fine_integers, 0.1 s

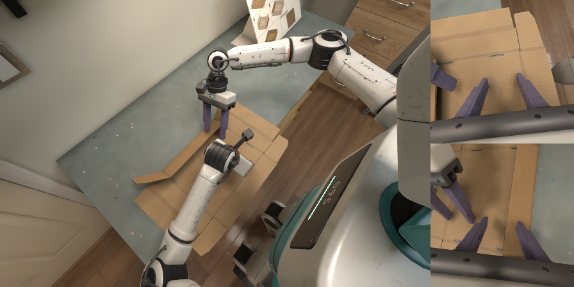R 487 -100 46, -26 38 -89, 96 2 -27, 65. L 356 -93 19, 0 -48 -88, -100 -1 0, 64. Base. Camera 237 179 688, 30 -34 -89, -76 -65 -1
48696,-9981,4572,-19241,-18545,-1051,6513,35626,-9320,1897,19480,-19331,4977,6418,0,0,0

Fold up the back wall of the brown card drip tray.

49099,-10095,5270,-19251,-18445,-734,6562,35850,-9300,805,19609,-19276,4811,6562,-6,0,0
